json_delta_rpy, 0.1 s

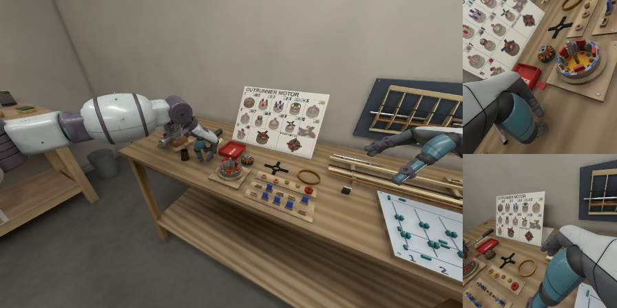R 773 -146 177, -18 65 -74, 97 26 -1, 119, tips 21 -14 152, 30 130 154, 6 130 155. L 743 444 19, -4 20 -98, -84 52 14, 1, tips 21 -42 153, 24 -74 154, 9 -54 93. Base. Head 29 32. Camera 253 42 435, 74 40 -54, 48 -88 0

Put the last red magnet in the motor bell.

{"left": {"grip": 0.02}}
